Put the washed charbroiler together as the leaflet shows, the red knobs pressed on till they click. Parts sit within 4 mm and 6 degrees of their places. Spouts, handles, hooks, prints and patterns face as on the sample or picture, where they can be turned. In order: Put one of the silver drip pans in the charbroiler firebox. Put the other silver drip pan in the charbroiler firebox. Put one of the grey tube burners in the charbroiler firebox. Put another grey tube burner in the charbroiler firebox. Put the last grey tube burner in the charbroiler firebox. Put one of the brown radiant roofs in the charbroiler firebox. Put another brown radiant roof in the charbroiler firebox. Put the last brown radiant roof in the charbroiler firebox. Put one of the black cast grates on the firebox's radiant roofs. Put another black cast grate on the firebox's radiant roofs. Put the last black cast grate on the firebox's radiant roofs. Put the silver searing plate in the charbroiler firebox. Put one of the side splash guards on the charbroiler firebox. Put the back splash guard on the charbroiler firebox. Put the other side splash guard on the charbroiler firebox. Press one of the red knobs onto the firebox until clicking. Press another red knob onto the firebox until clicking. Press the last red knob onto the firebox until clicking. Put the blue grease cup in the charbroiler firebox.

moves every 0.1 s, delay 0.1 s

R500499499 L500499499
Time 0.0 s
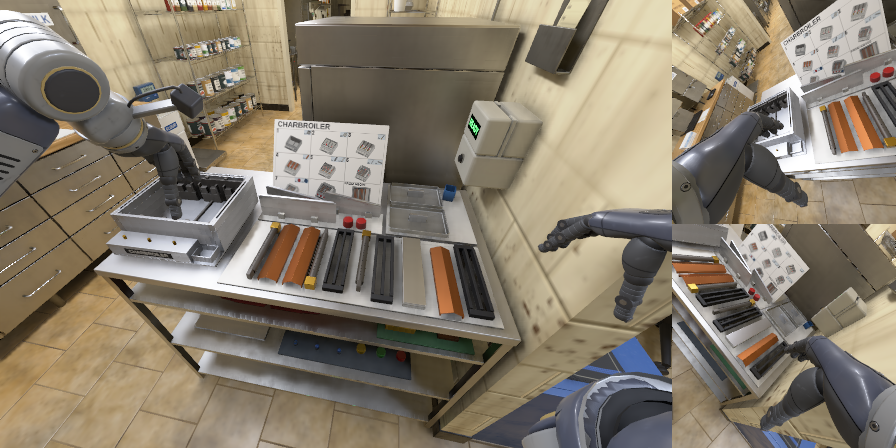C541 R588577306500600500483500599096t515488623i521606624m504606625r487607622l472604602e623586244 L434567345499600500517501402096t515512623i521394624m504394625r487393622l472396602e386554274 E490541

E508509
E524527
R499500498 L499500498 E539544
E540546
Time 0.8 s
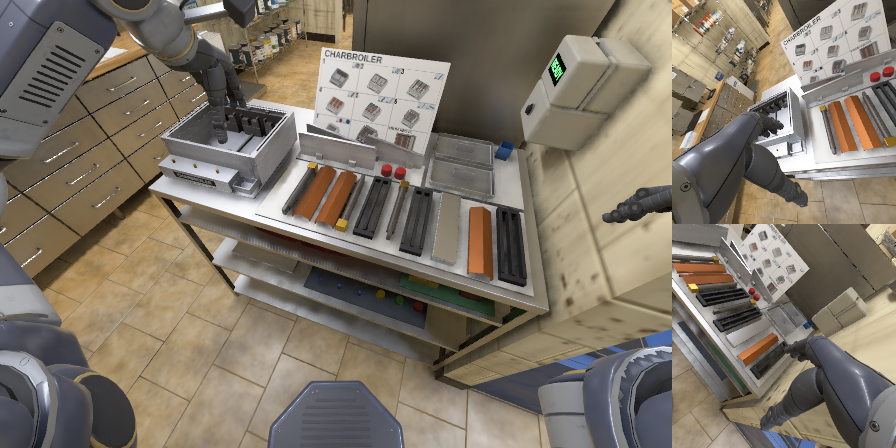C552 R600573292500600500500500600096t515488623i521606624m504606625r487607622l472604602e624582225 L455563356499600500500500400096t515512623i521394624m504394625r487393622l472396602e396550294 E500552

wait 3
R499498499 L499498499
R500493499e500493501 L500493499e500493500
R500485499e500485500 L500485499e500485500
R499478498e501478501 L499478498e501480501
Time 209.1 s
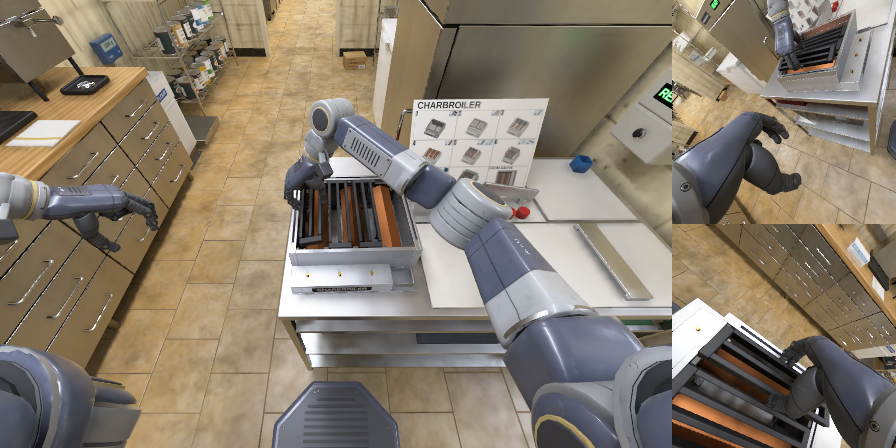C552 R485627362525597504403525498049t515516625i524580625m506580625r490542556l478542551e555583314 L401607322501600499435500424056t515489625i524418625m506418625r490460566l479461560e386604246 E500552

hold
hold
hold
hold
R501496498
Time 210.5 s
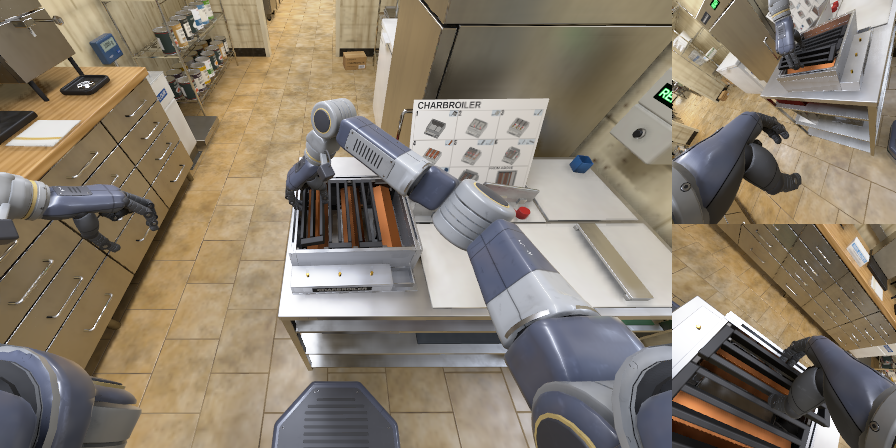C552 R486627362525597506403525498049t515516625i524580625m506580625r490542556l478542551e556583314 L401607322501600499435500424056t515489625i524418625m506418625r490460566l479461560e386604246 E500552

R501502498
R501502498
R501501497
R501499495
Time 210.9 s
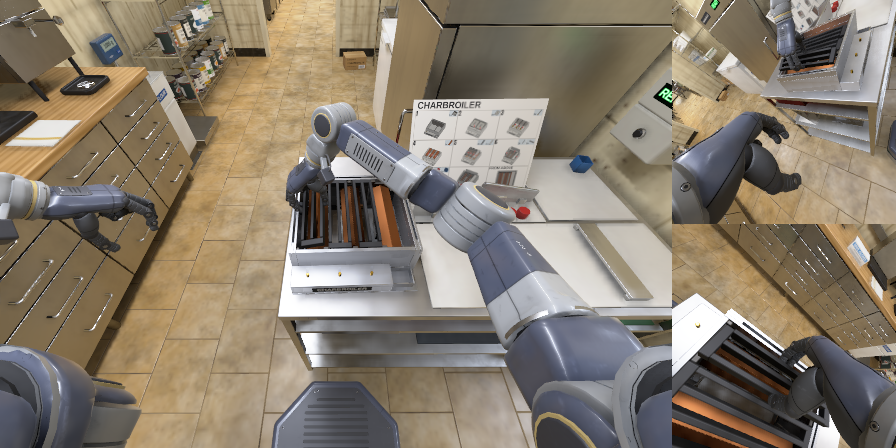C552 R486629362525597507403525499049t515516625i524580625m506580625r490542556l478542551e557584313 L401607322500600499435500424056t515489625i524418625m506418625r490460566l479461560e386604246 E500552

R500498492499500500500
R500500495497500500500
R499503499495500500500
R496502499
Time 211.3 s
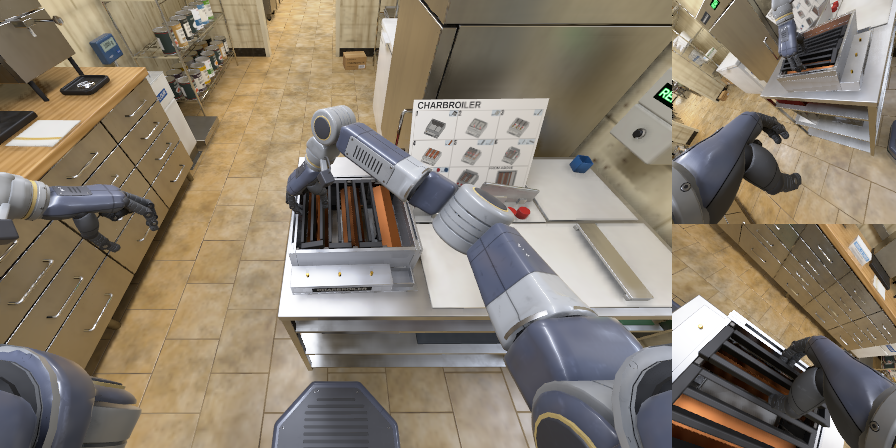C552 R486630361526597504403526498049t515516625i524580625m506580625r490542556l478542551e557585313 L401607322500600499435500424056t515489625i524418625m506418625r490460566l479461560e386604246 E500552

R495499498499500501500
R498500498500500506500t504548482i497475494m500477493r500501499
R501502499500500511500
R503502499499500512500
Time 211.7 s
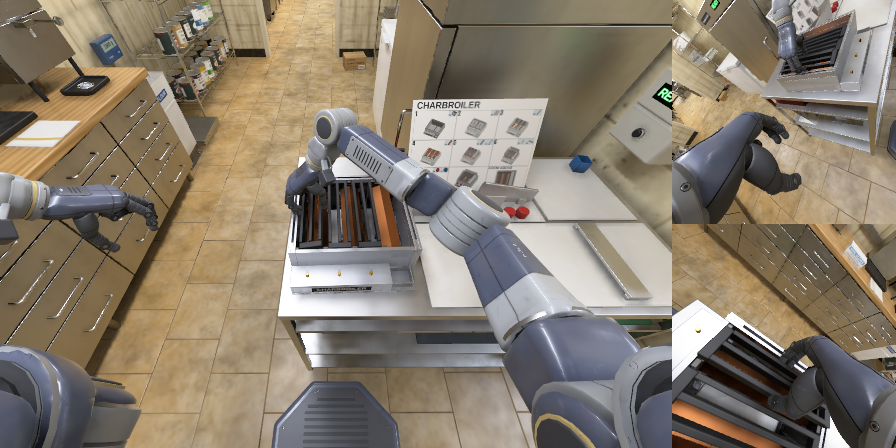C552 R485631361520598502402520498049t515514625i523579625m507578625r490543556l478542551e555586313 L400607322500600499436500424056t515489625i524418625m506418625r490460566l479461560e386604246 E500552

R503502499499500512500
R503501498500500510500
R503501498500499507500
hold
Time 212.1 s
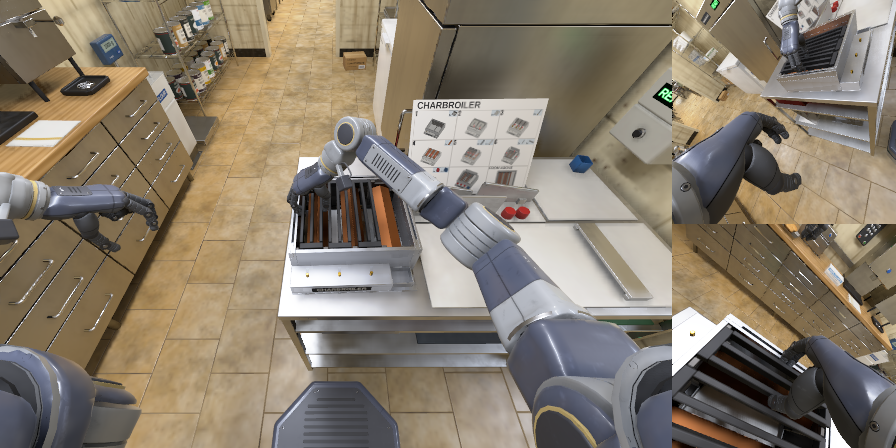C552 R485632361503600501400503498049t515514625i523579625m507579625r490543556l478542551e562593310 L400607322501600499435500424056t515489625i524418625m506418625r490460566l479461560e386604246 E500552

R501500499500500501500
hold
hold
hold
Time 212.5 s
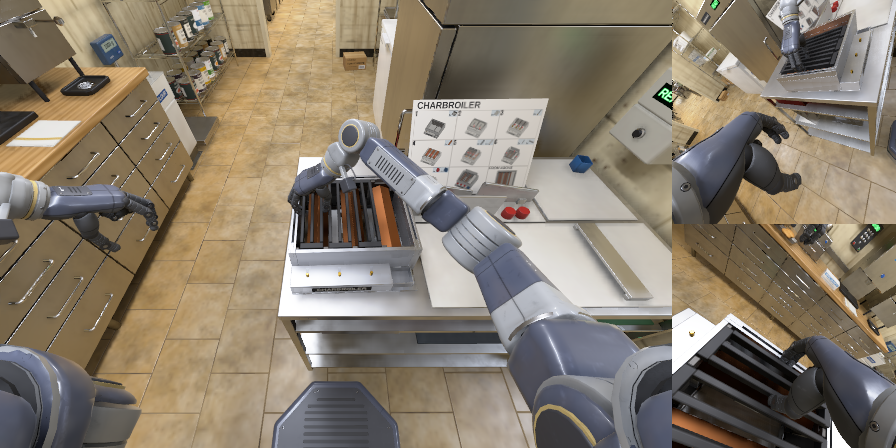C552 R485633361501600502400501497049t515514625i523579625m507579625r490543556l478542551e563595309 L400607323500600499435500424056t515489625i524418625m506418625r490460566l479461560e386604246 E500552

L501499499
R501497499500500500500
hold
hold
hold
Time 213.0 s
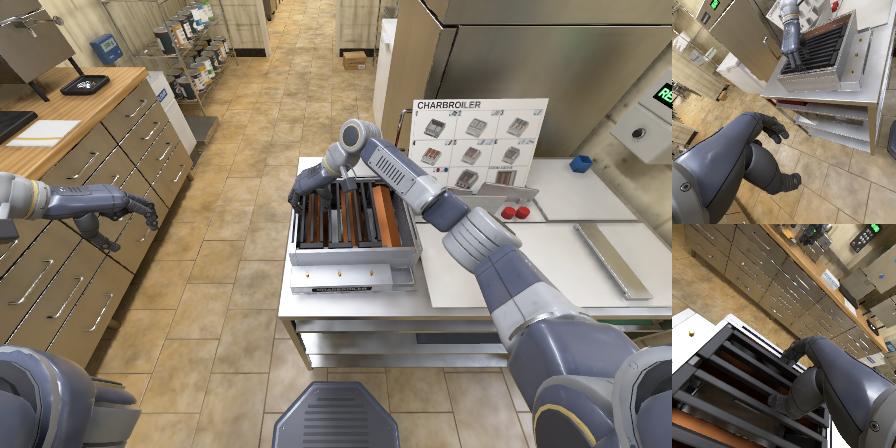C552 R485633361500600501400500497049t515514625i523579625m507579626r490543556l478542551e563595309 L400607322500600499435500424056t515489625i524418625m506418625r490460566l479461560e386604246 E500552

R501497498500500500500
hold
hold
hold
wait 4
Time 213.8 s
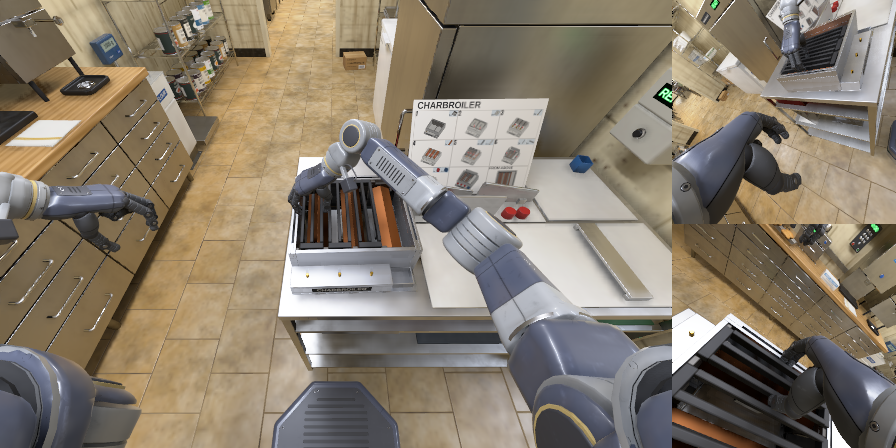C552 R485633361500600501400500497049t515514625i523579625m507579626r490543556l478542551e563595309 L401607322500600499435500424056t515489625i524418625m506418625r490460566l479461560e386604246 E500552

R501499499t504544485i498477495m499479494
R501500499t501521497i499490499m499490498
R501500498500500499500t500499500i500501500m500501500
Rt500498500i500502500m500502500
R501501499t500498500i500503500m500504500
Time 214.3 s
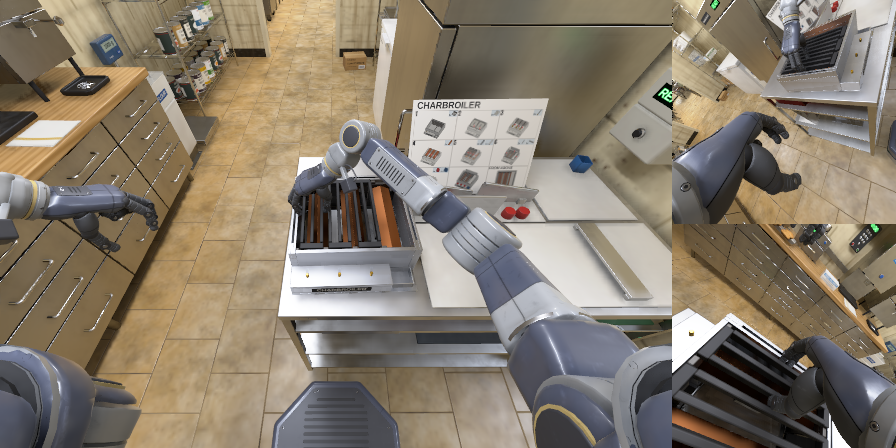C552 R485633361500600501400500497051t515513625i523579626m507579626r490543556l478542551e563595309 L401607322500600499435500424056t515489625i524418625m506418625r490460566l479461560e386604246 E500552

Rt500497499i500505500m500505500
Rt500492499i500509500m500509500r500499502l500499501
Rt500493500i500510500m500510500r500498506l501498505
Ri500511500m500510500r500499505l500498504
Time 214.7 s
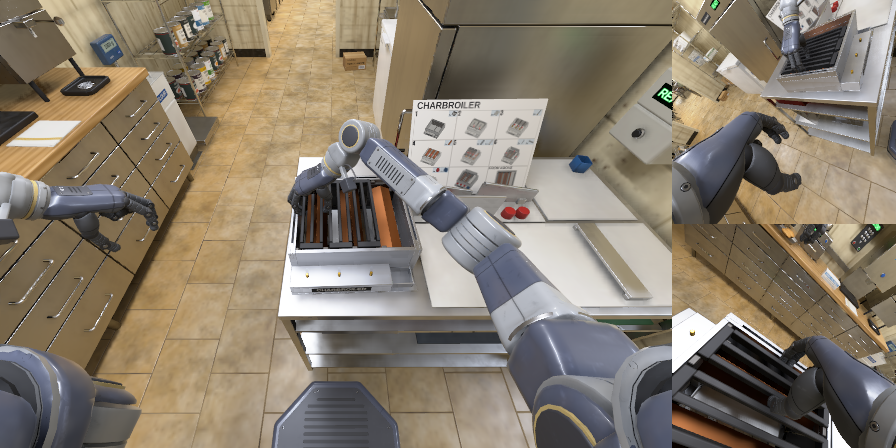C552 R485633362501600501400501497052t515513624i523580625m507580625r490543556l478542551e563595310 L400607323500600499435500424056t515489625i524418625m506418625r490460566l479461560e386604247 E500552

Rt500492500i501512499m500511500r500499503l500500504
R500501499500500500500t500491500i501513499m499512500r500500502l500499504
Rt500490500i501513499m499512500r500500502l501499504
Rt500488500i501514499m499513500r500500502
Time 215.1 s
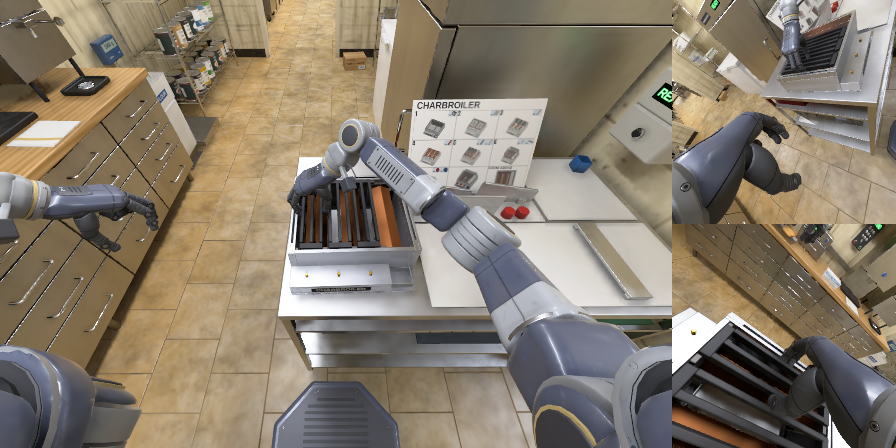C552 R486633362501600501400501497052t515515624i523583625m507582625r490541562l478540556e562594310 L400607323500600499435500424056t515489625i524418625m506418625r490460566l479461560e386604247 E500552

Rt500487500i501514499r500500502
Rt500486499i501515499m499513500r500500502
Rt500484499i502515499m499514500r500500502l500500501
Rt500483499i502516498
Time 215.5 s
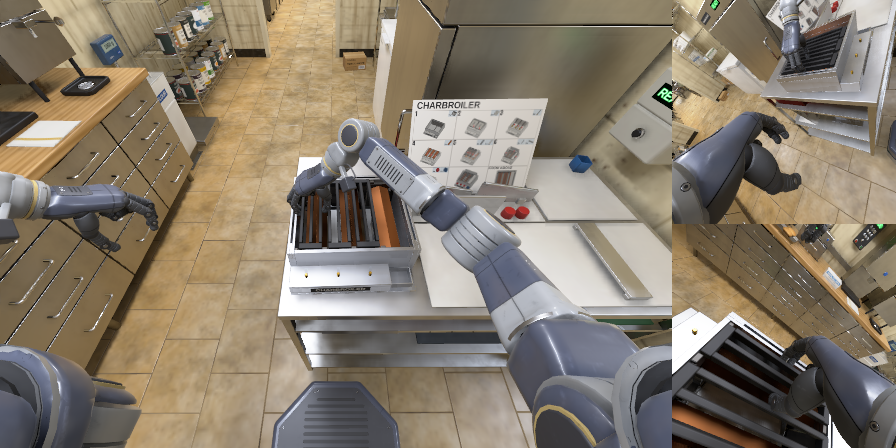C552 R486633361502600501400502497052t515517624i523584625m506584625r490541564l479539559e562594310 L400607323500600499435500424056t515489625i524418625m506418625r490460566l479461560e386604247 E500552

R499500500t500481500m499514501r500499501
R499498500t500479500i502516499m499515501
R500496500t500478499i502517498m499515500
R500495499t500476499m499516500
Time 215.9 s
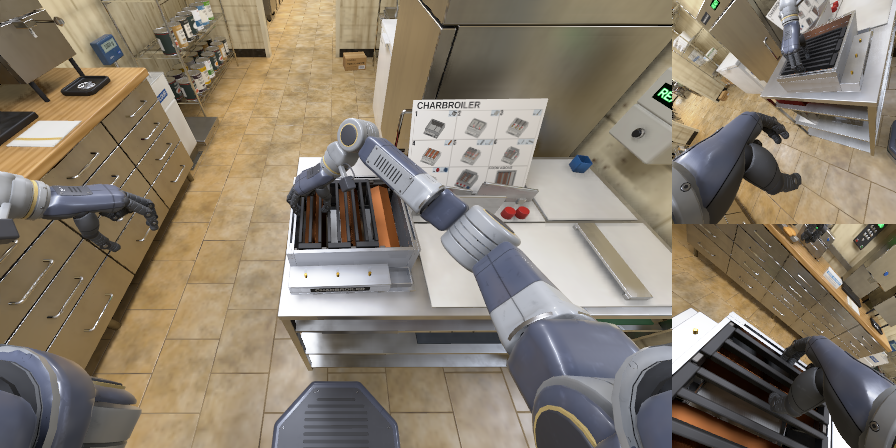C552 R485633361502600501400502497052t515517624i523585625m506584625r490540566l478539560e562594310 L400607323500600499435500424056t515489625i524418625m506418625r490460566l479461560e386604247 E500552

R500495499i502514499m500512500
Rt500509499i499487501m500486499r500500499l501500499
Rt502538492i498468500m500469496r500500497l501500497
Rt505559478i497460495m500463491
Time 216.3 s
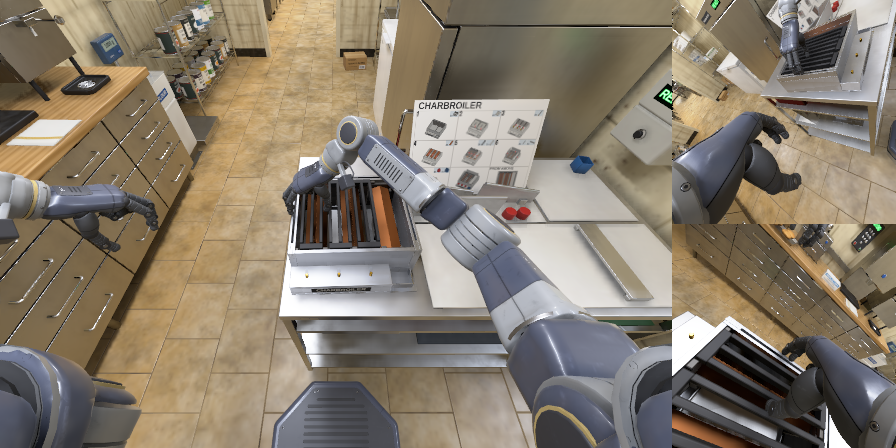C552 R485631361501600501400501497071t516508625i525595625m506593625r490540566l479539560e563594310 L401607323501600499435500424056t515489625i524418625m506418625r490460566l479461560e387604246 E500552

Rt506552476i498470494m500472491r500500497l501500497
Rt504539483i498480496m500478494r500500497l501501497
R501502499t503531488i498484497m499482495
R504497498500500500500t502524492i498489499m499486497r500500497l500500498
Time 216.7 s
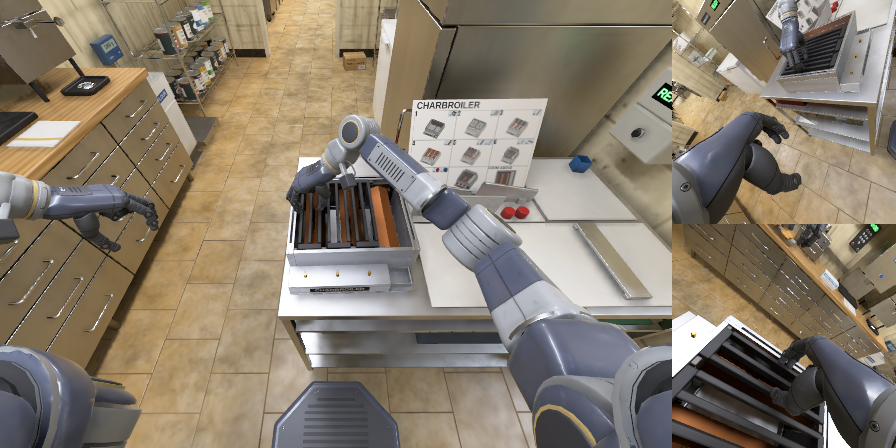C552 R485631362500600501400501498039t516525624i524577625m506580625r490540562l479539556e562594310 L400607323500600499435500424056t515489625i524418625m506418625r490460566l479461560e386604247 E500552

R511489496501502500500t501516495i499494499m500491498l500500498
R523474492501504500500t501506499i500497500m500494499r500501497l500500498
R539463488500507500500t499477504i501505500m501502500r500500499l500500499
R548457483500510500500t499473504m501509502r500500505l500499504e539495491
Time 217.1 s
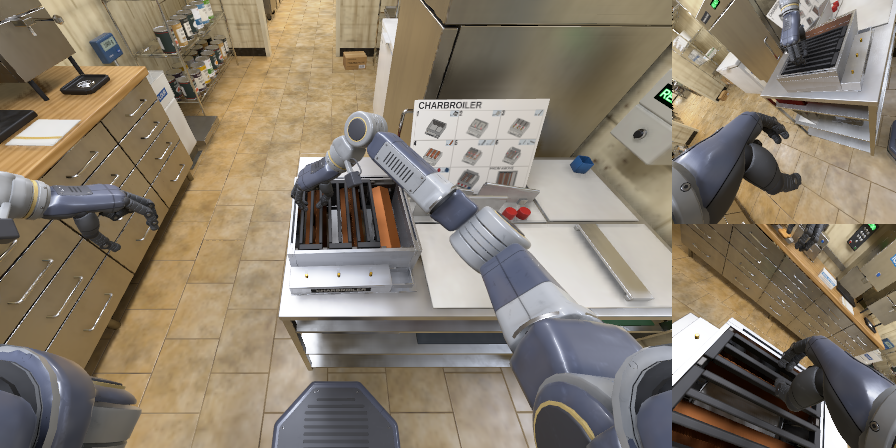C552 R490626359501600502400501501020t516538620i523573625m506573623r490540559l479540553e569594308 L401607322501600499435500424056t515489625i524418625m506418625r490460566l479461560e387604246 E500552

R549461483499510500500t499481502i501507500m500508501e539494489
R529479489499506500500i500503500r500500504
Rr500500502l500500502
Rt500499500r500500502
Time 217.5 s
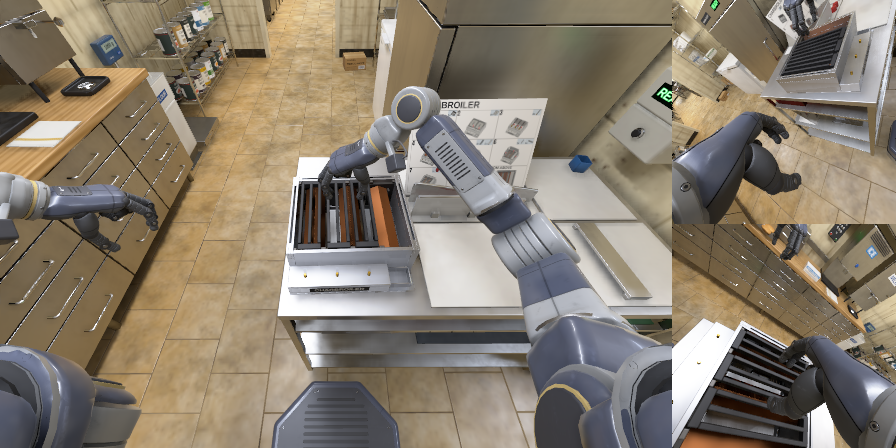C552 R506611354500600502401500514056t515511625i524583625m506583625r490540563l479539557e582593305 L400607323500600499435500424056t515489625i524418625m506418625r490460566l479461560e385604247 E500552

R505499498500501500500l501500502
R543492485500509500500r500500502
R585486471499519500500e554516457
R590488469499520500500e551516451
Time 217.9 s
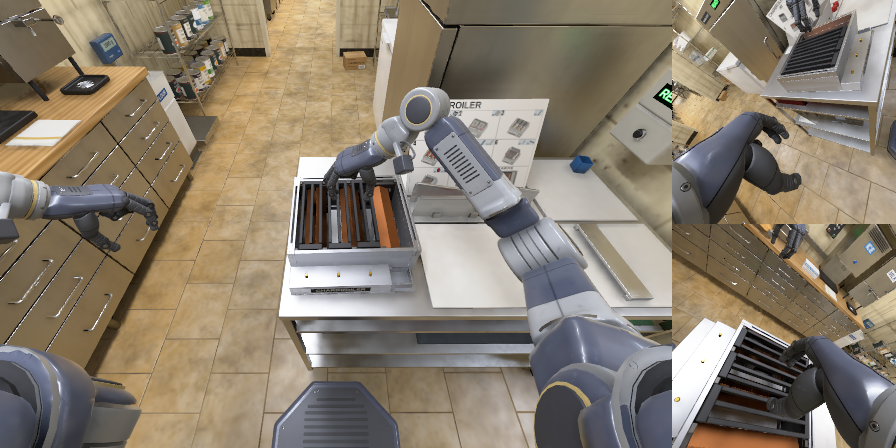C552 R514610351501600501402500519058t515511625i524583625m506584625r490540565l479539559e589595300 L401607322501600499435500424056t515489625i524418625m506418625r490460566l479461560e387604246 E500552

R572495474499515500500e535513457
R558499480499513500500e525512462
R555501481499512500500e520511462
R556500481499512499500e517510462
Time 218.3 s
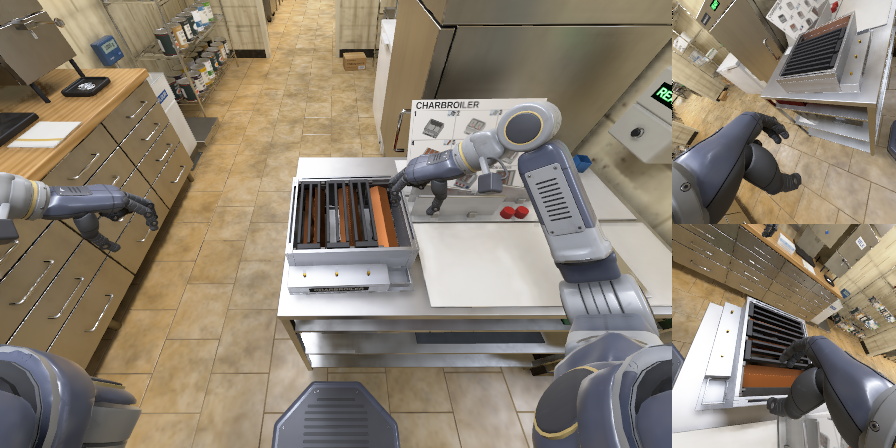C552 R546607341500600501410499544058t515511625i524583625m506584625r490540566l479539559e604602281 L400606323500600499436500424056t515489625i524418625m506418625r490460566l479461560e385604247 E500552

R557499480500513499500e514508464
R558500479500513500500e511507465
R558500479499512500500e510504466
R556500481499512500500e514495463
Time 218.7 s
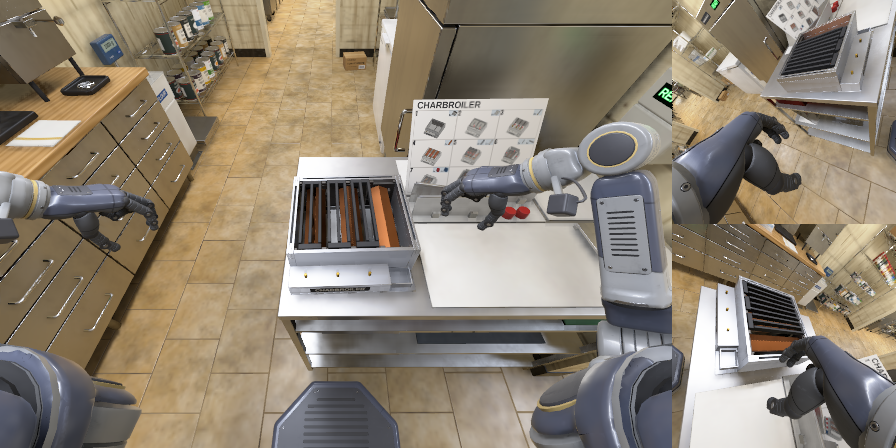C552 R571607332500600501420500560058t515511625i524583625m506584625r490540566l479539559e611606264 L400607323501600499435500424056t515489625i524418625m506418625r490460566l479461560e386604247 E500552

R553500482500512500500e513493465
R546499484500510500500e507496474
R537499486500508499500e503498483
R523500491500505499500
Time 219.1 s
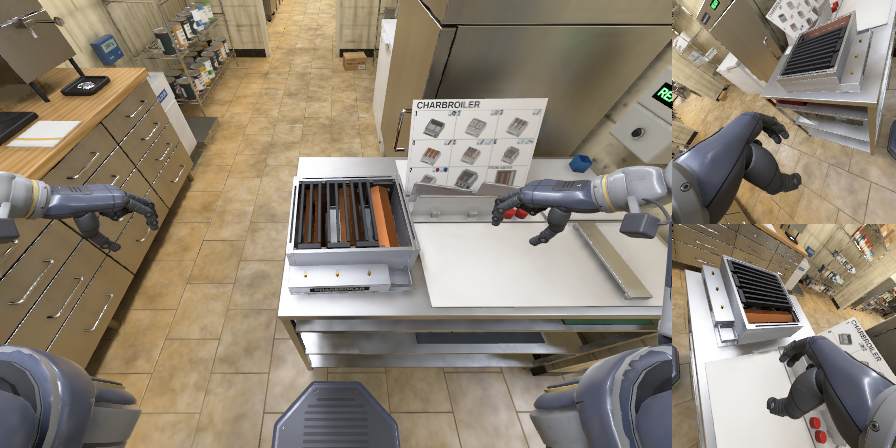C552 R594607325499600500432499573058t515511625i524583625m506584625r490540566l479539559e615605250 L400607323500600499435500424056t515489625i524418625m506418625r490460566l479461560e385604247 E500552

R511500496
R504499498
hold
R500499499500501500500
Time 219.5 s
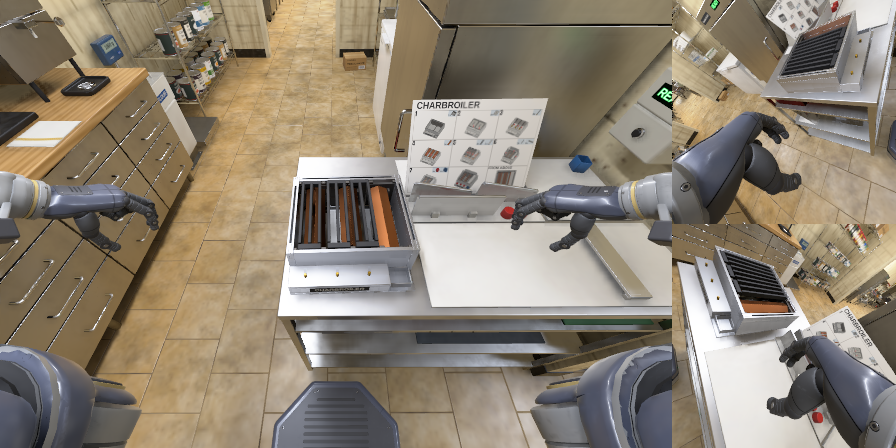C552 R601607323500600500435500576058t515511625i524583625m506584625r490540566l479539559e616605247 L400607323500600499435500424056t515489625i524418625m506418625r490460566l479461560e385604247 E500552

hold
R500500499500500500500
hold
B501493495
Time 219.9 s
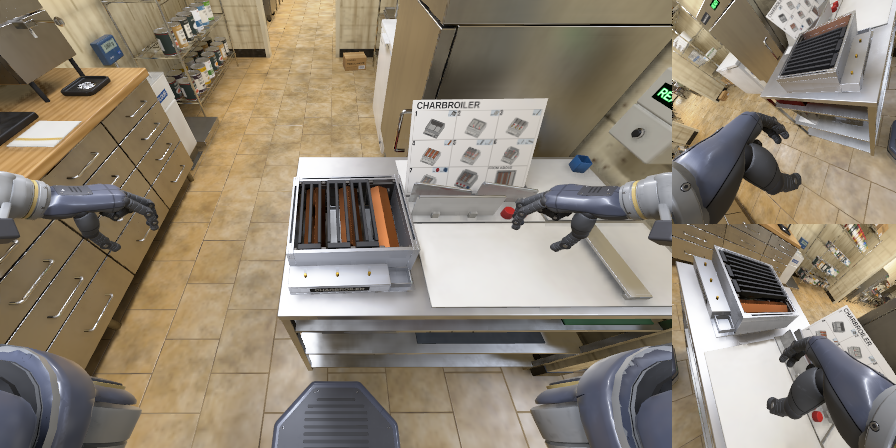C552 R601607323500600500436500576058t515511625i524583625m506584625r490540566l479539559e616605247 L400607323500600499435500424056t515489625i524418625m506418625r490460566l479461560e385604247 E500552

B502481487
B502467477
B503455469
B504447464
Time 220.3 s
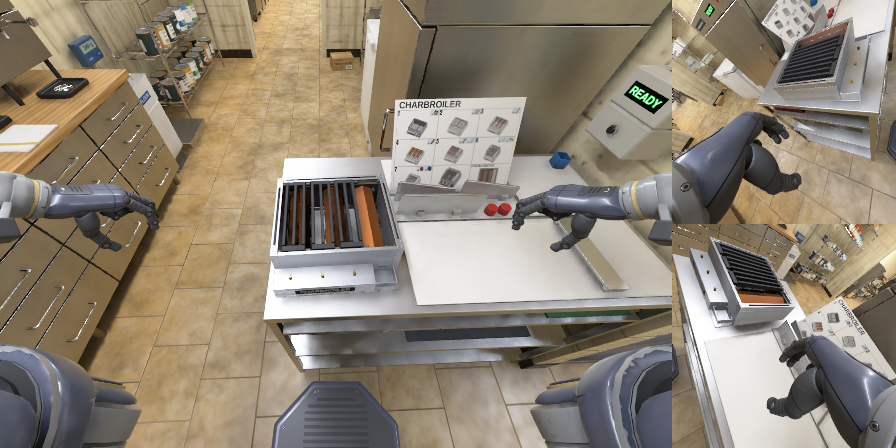C552 R602607323501600500435500576058t515511625i524583625m506584625r490540566l479539559e616605248 L402607323501600499436500424056t515489625i524418625m506418625r490460566l479461560e386604245 E500552

B504443462
B504444462
B503449464
B503458470
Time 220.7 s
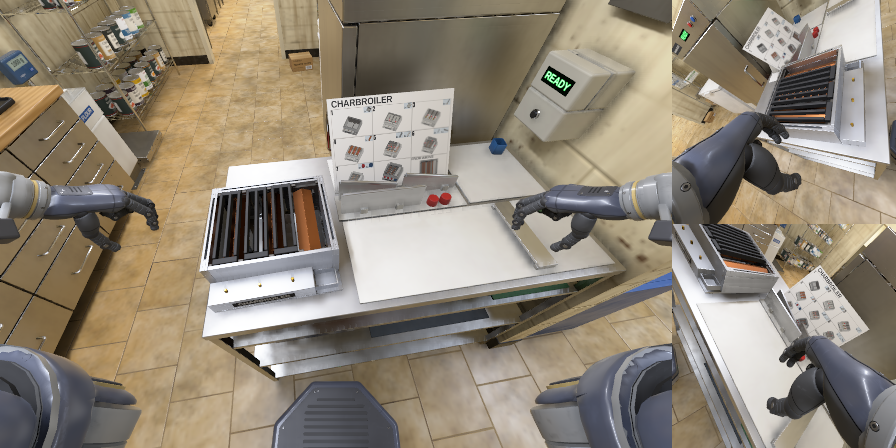C552 R601607323500600500435500576058t515511625i524583625m506584625r490540566l479539559e611605247 L400606323500600499435499424056t515489625i524418625m506418625r490460566l479461560e381604244 E500552

B502470478
B501483488
B501492494
B504489492
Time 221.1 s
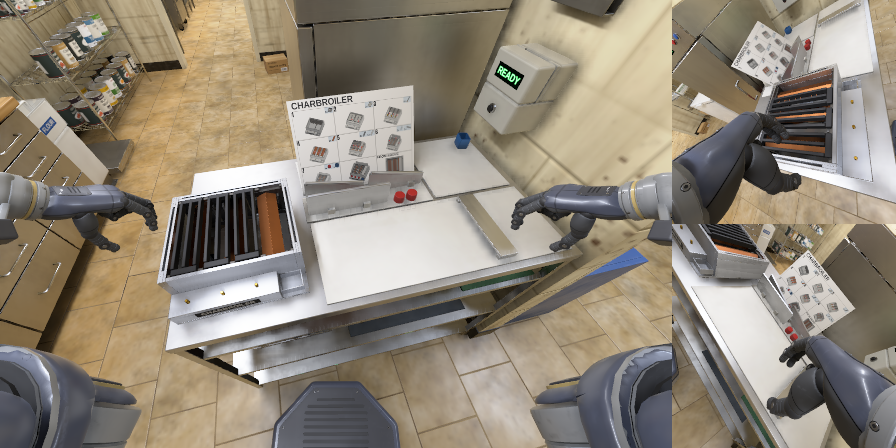C552 R600607323499600500435499576058t515511625i524583625m506584625r490540566l479539559e613605247 L399606323500600499435499424056t515489625i524418625m506418625r490460566l479461560e383604246 E500552

B508476483
B512462473
B515451466
B516445462
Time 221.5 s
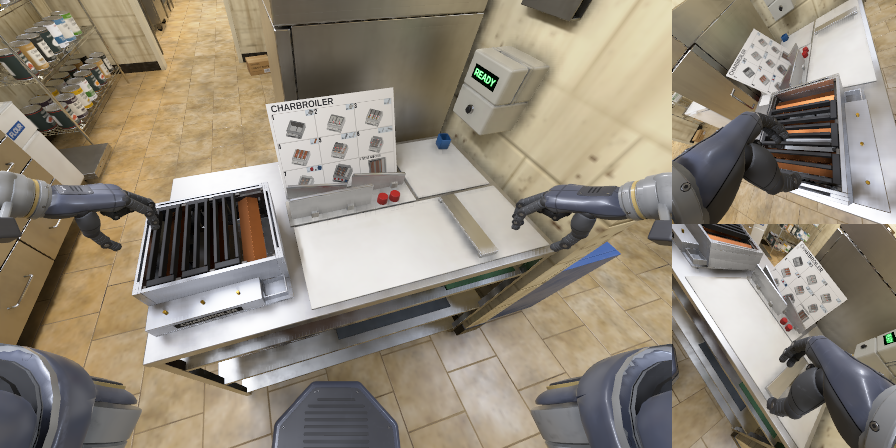C552 R603606323501600500435500576058t515511625i524583625m506584625r490540566l479539559e616605248 L402607323501600499436500424056t515489625i524418625m506418625r490460566l479461560e386604245 E500552

B516443462
B515447464
B513455468
B510466475
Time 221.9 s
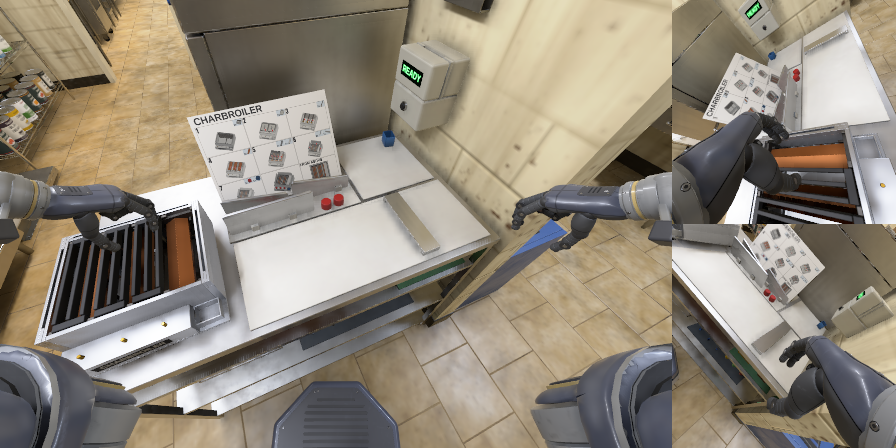C552 R600608322499600500435500576058t515511625i524583625m506584625r490540566l479539559e611605246 L400606322500600499435499424056t515489625i524418625m506418625r490460566l479461560e381604244 E500552

B507478484
B503491493
hold
hold
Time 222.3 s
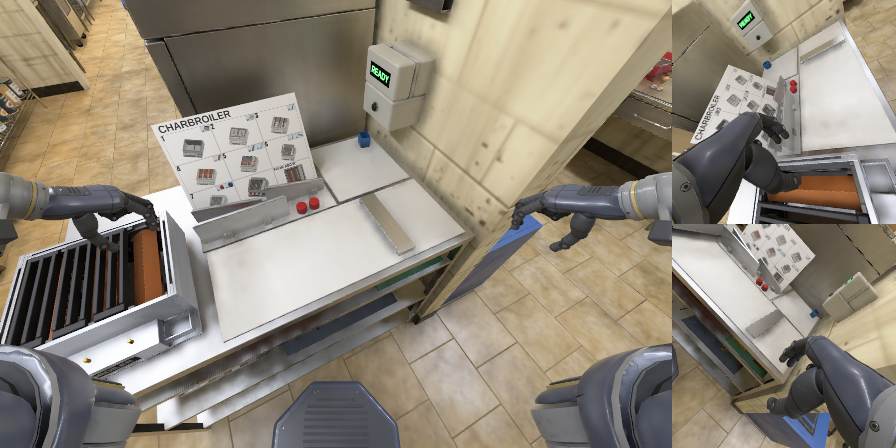C552 R600607322499600500435500576058t515511625i524583625m506584625r490540566l479539559e614605246 L399606322500600499436499424056t515489625i524418625m506418625r490460566l479461560e384604246 E500552

hold
hold
hold
hold
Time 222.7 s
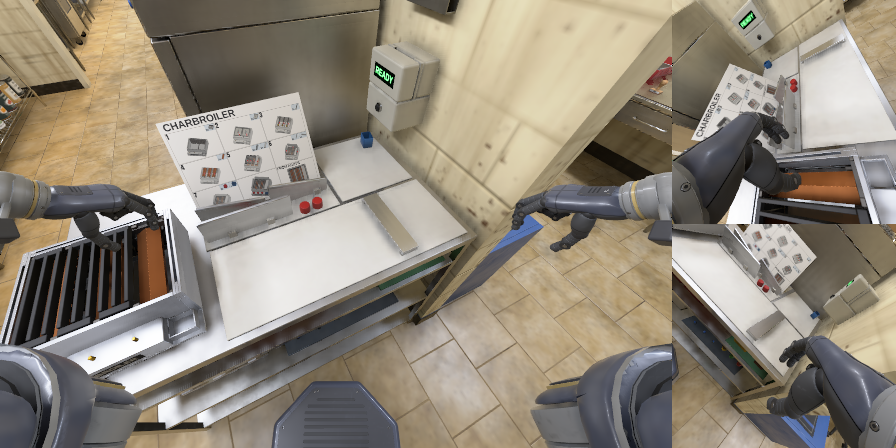C552 R601607323500600500435500576058t515511625i524583625m506584625r490540566l479539559e616605247 L401607323501600499435500424056t515489625i524418625m506418625r490460566l479461560e386604247 E500552

hold
hold
hold
L503500500t500503500i500497500m500497500
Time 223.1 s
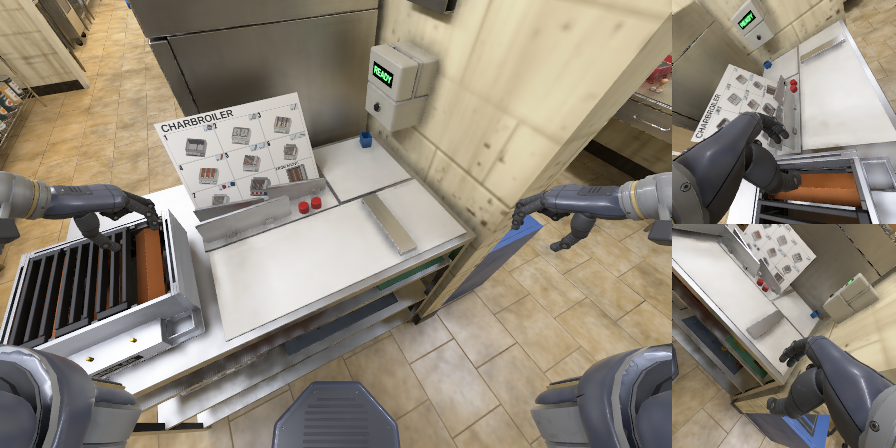C552 R601607323500600500435500576058t515511625i524583625m506584625r490540566l479539559e616605247 L400607323500600499435500424056t515489625i524418625m506418625r490460566l479461560e386604247 E500552

L509499502500501500500
L522499507500502500500
L536500512500503500500
L548500517500504500500
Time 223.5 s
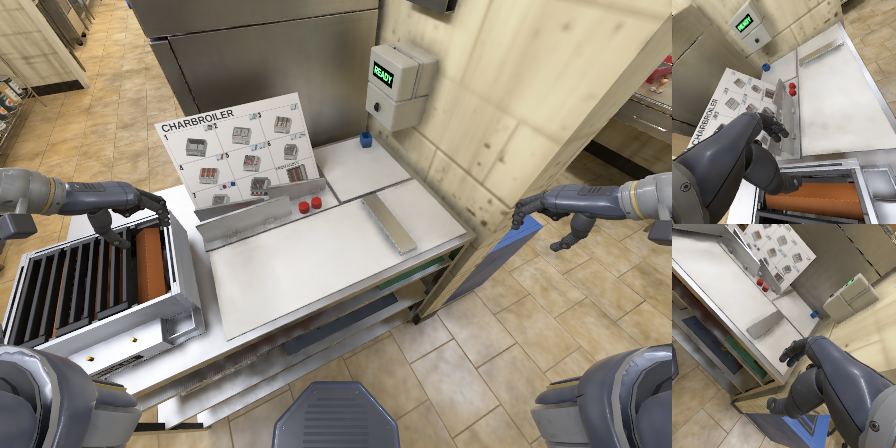C552 R601607323500600500435500576058t515511625i524583625m506584625r490540566l479539559e616605247 L407607325501600499434500425062t515492625i524415625m506415625r490460566l479461560e386604249 E500552

L556499520501505500500e504498528
L560499520501505500500e505496531
L560500520501505499500e508495535
L560500520501505499500
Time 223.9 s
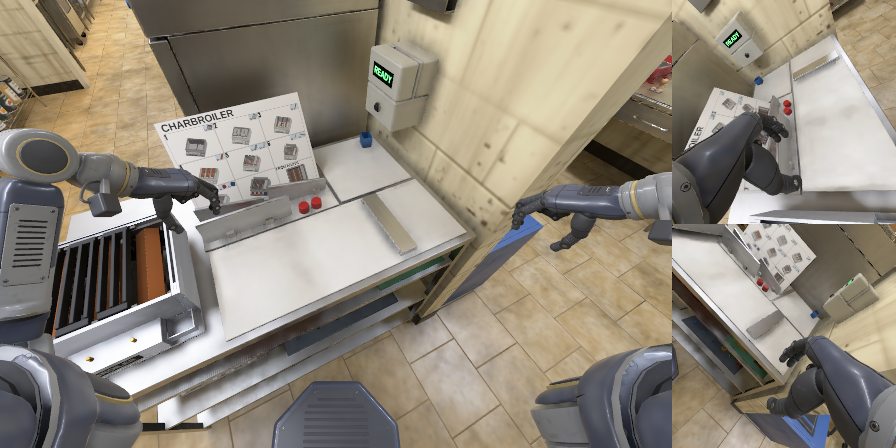C552 R601607323500600500435500576058t515511625i524583625m506584625r490540566l479539559e616605247 L432607334500600500429500430062t515492625i524415625m506415625r490460566l479461560e388604261 E500552

L560499520501505499500
L560499521501506500500
L560500521501505500500e521488542
L560500520501505499500e524487540
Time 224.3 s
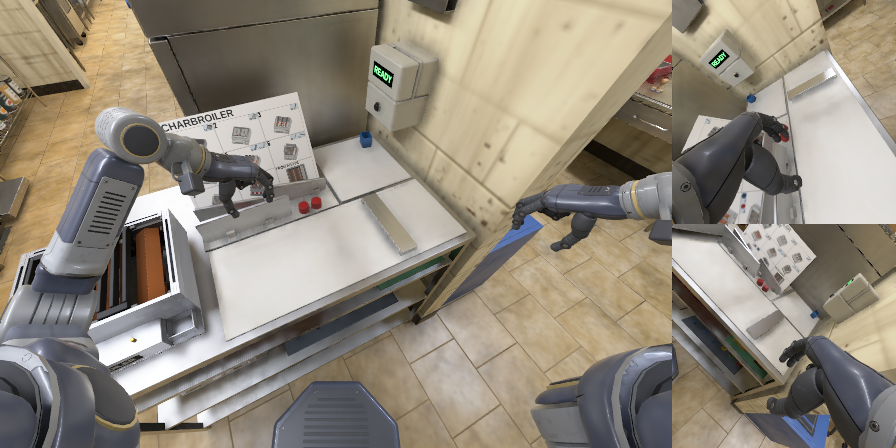C552 R601607323500600500435500576058t515511625i524583625m506584625r490540566l479539559e616605246 L459606344501600500423501436062t515492625i524415625m506415625r490460566l479461560e394600279 E500552

L559500520501505499500e529488539
L559502521501505499500e534488537
L559506521501505499500e537490533
L559517521501505499500e540496527
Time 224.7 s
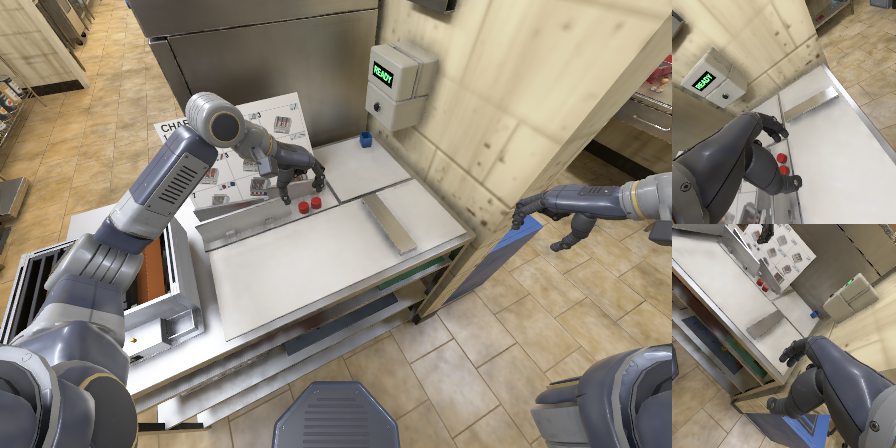C552 R601607322500600500435500576058t515511625i524583625m506584625r490540566l479539559e615605246 L485608353501600500418501443062t515492625i524415625m506415625r490460566l479461560e407595296 E500552

L559529521501505499500e542501522
L558541521501505499500e544506517
L558550521501505499500e548509512
L558554521501505499500e553508509
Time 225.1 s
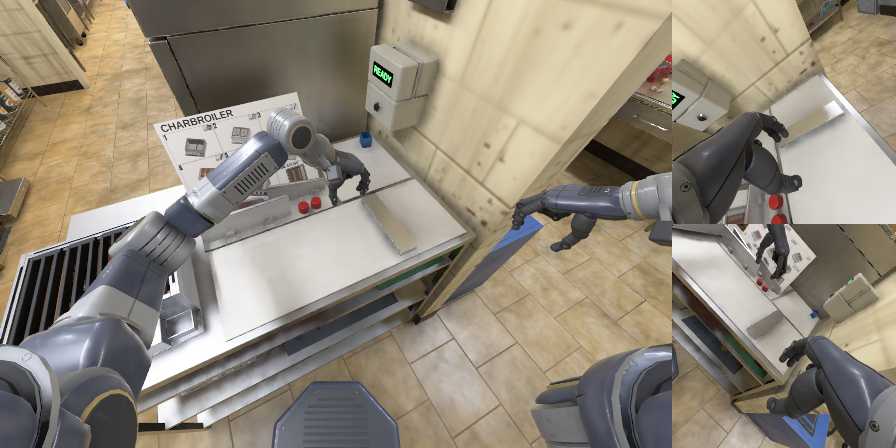C552 R601607322500600500435500576058t515511625i524583625m506584625r490540566l479539559e615605246 L512621363502600500414502450062t515492625i524415625m506415625r490460566l479461560e425594306 E500552

L556554520502505499500e556504507
L548548518502504499500
L538538515502503499500
L522524509
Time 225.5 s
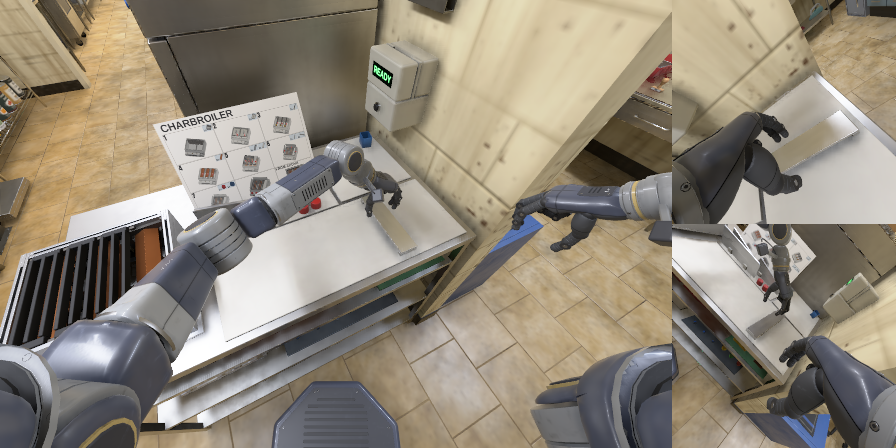C552 R601607322500600500435500576058t515511625i524583625m506584625r490540566l479539559e615605246 L536643371503600501410503456062t515492625i524415625m506415625r490460566l479461560e449595310 E500552

L509512504501501500500
L501504502
hold
hold
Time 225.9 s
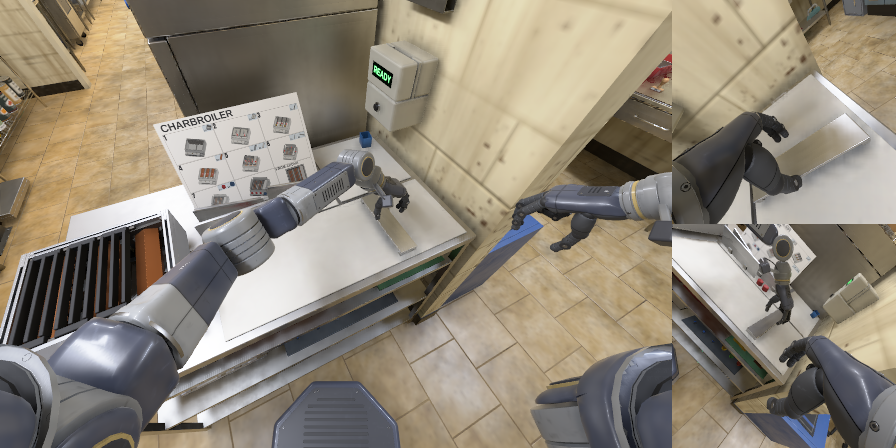C552 R601607322500600500435500576058t515511625i524583625m506584625r490540566l479539559e615605246 L541648373503600501409503458062t515492625i524415625m506415625r490460566l479461560e459594309 E500552

hold
hold
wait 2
L497499499
hold
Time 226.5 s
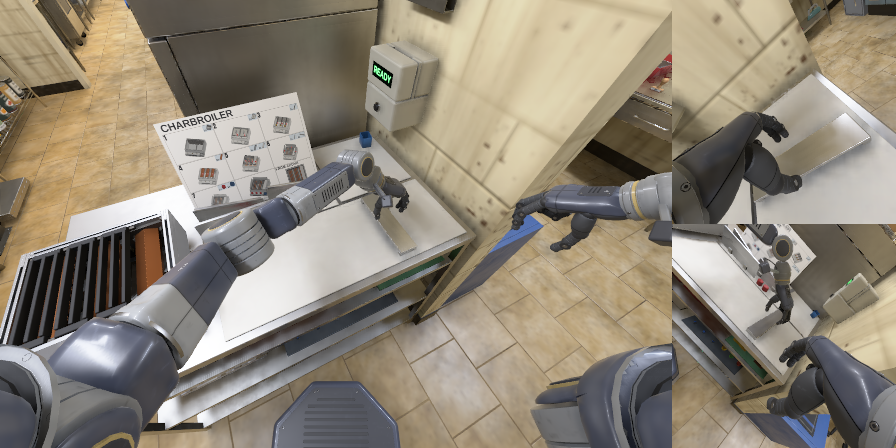C552 R601607322500600500435500576058t515511625i524583625m506584625r490540566l479539559e615605246 L541648373503600501409503458062t515492625i524415625m506415625r490460566l479461560e459595309 E500552

hold
hold
L500503499
L500507499
L500510499
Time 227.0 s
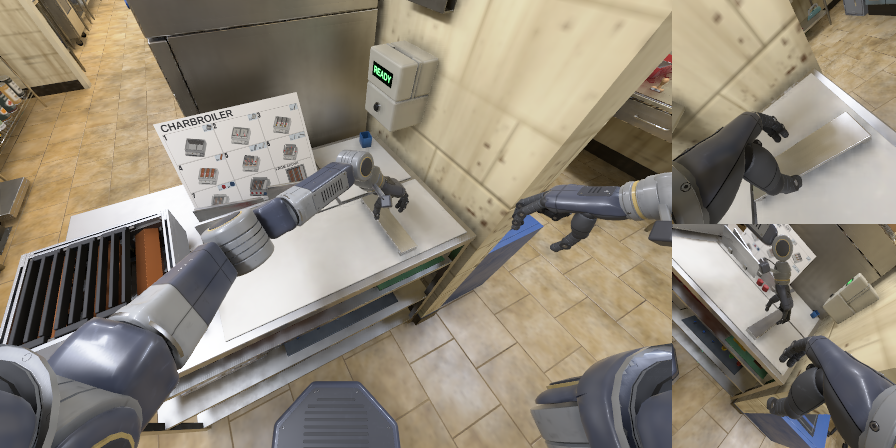C552 R601607322500600500435500576058t515511625i524583625m506584625r490540566l479539559e615605246 L540649373503600501409503458062t515492625i524415625m506415625r490460566l479461560e459595309 E500552

L500512498500500499500
L499515498
L499516499
L499513499
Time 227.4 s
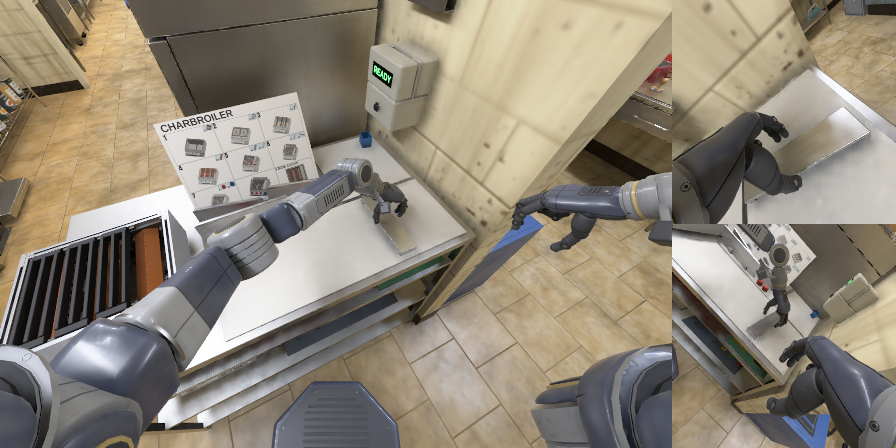C552 R601607322500600500435500576058t515511625i524583625m506584625r490540566l479539559e615605246 L541655373503600501409504458062t515492625i524415625m506415625r490460566l479461560e461597308 E500552

L499509498
L498504498
L498501498
hold
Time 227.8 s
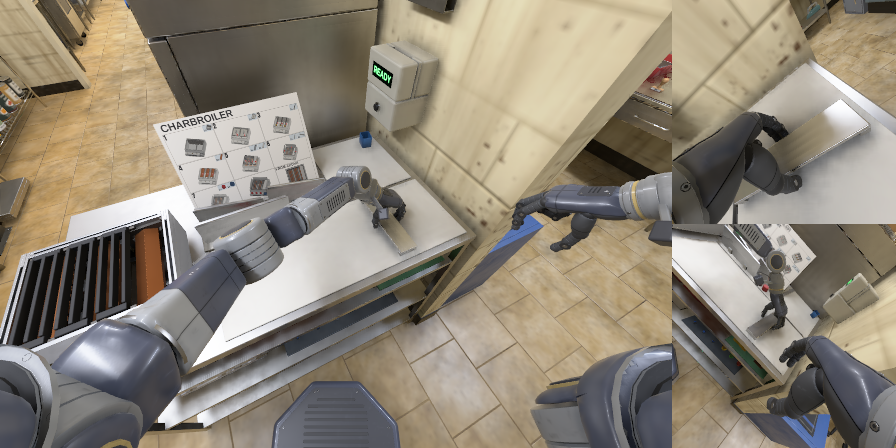C552 R601607322500600500435500576058t515511625i524583625m506584625r490540566l479539559e615605246 L541659373503600501409504458062t515492625i524415625m506415625r490460566l479461560e463598307 E500552

hold
Lt500497500i500504500m500504500
Lt500496500i500505500m500505500
Li500505500m500505500
Lt500497500i499500500m500500501
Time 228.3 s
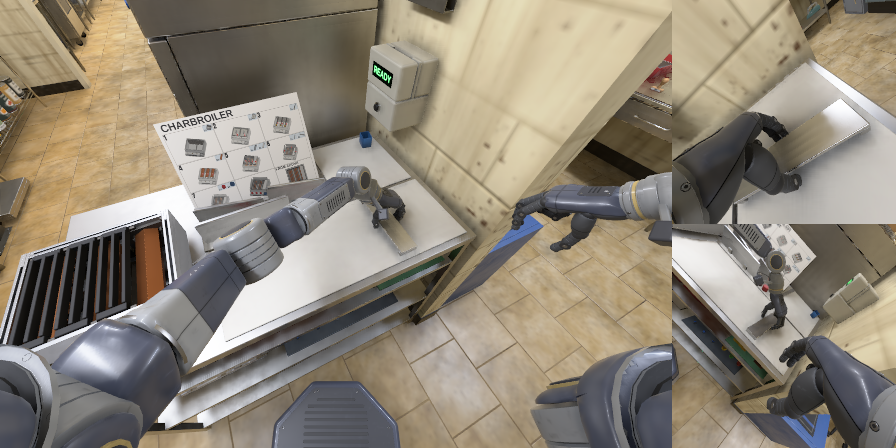C552 R601607322500600500435500576058t515511625i524583625m506584625r490540566l479539559e615605246 L541660373503600501409504458057t515490625i524418626m506418625r490460566l479461560e463598307 E500552

Lt500496500m500499500
Li500499500
Lt500490499i500506500m500506499r500500499
Lt502467492i499519497m500518496r500500497l500500498
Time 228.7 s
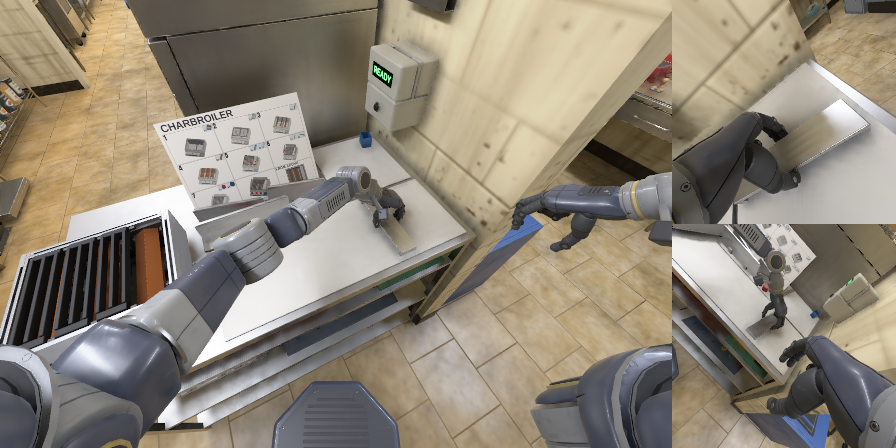C552 R601607322500600500435500576058t515511625i524583625m506584625r490540566l479539559e615605246 L541659373503600501409504458054t515486625i524418626m506417625r490460566l479461560e463598307 E500552

Lt505448479i498530493m499528491
Lt506444473i497532491m499530489r500500497l501500497
Lt507442471i497534490m499532488r500500497
Lt508448470i497533489m500517495r500500497l501499497
